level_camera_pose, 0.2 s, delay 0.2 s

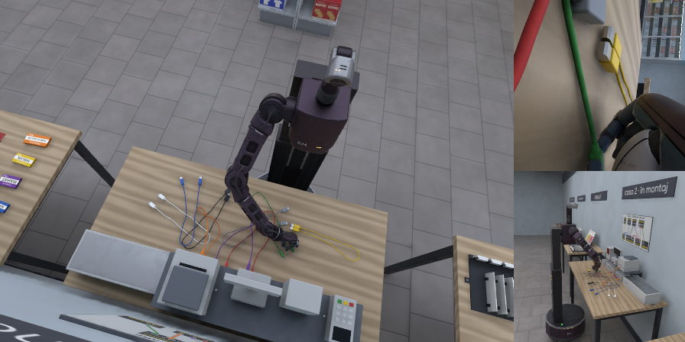R 247 1406 276, 32 70 -65, 90 0 44, 2, tips 15 28 91, 16 48 92, 6 37 57, -8 34 51, -18 34 47. Base. Camera 2210, 5 90 43, 100 -6 0
R562851319532570435590500544002t500500500i500500500m500500500r500500500l500500500 B500500500

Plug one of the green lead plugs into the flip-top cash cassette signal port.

R574842311534567434589500546000t504523483i506478481m500500498r500500498l500500498
